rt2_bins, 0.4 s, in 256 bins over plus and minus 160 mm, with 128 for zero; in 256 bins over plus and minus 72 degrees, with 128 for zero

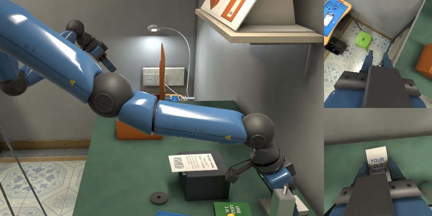R 691 -563 19, 43 -11 -90, -25 -97 -1, 57. L 542 347 120, 62 0 -78, -1 -100 -1, 30. Base. Camera 148 -1030 542, 39 83 -40, 91 -42 1

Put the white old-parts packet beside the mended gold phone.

0 120 135 172 128 128 128 106 128 128 128 128 128 128 175 128 128 128
